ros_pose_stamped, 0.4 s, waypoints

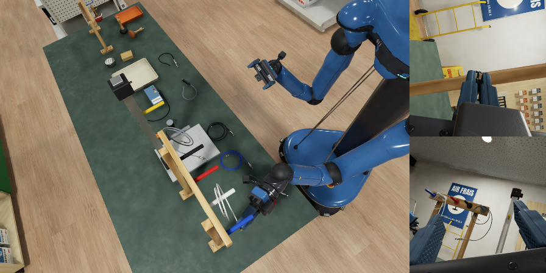R 463 -213 310, 63 52 59, 26 -85 47, 94. L 747 271 233, 88 48 -1, 18 -31 93, 8. Camera 813 390 1091, -6 -48 -87, -93 34 -12
right_pose: {position: {x: 0.4628, y: -0.2133, z: 0.3099}, orientation: {x: -0.362, y: -0.276, z: -0.890, w: 0.034}}
right_gripper: {position: 0.0940}
left_pose: {position: {x: 0.7470, y: 0.2709, z: 0.2327}, orientation: {x: 0.471, y: 0.534, z: 0.660, w: 0.242}}
left_gripper: {position: 0.0076}

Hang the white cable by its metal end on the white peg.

right_pose: {position: {x: 0.4630, y: -0.2133, z: 0.3095}, orientation: {x: -0.362, y: -0.276, z: -0.890, w: 0.034}}
left_pose: {position: {x: 0.7467, y: 0.2709, z: 0.2328}, orientation: {x: 0.471, y: 0.533, z: 0.660, w: 0.242}}
left_gripper: {position: 0.0266}
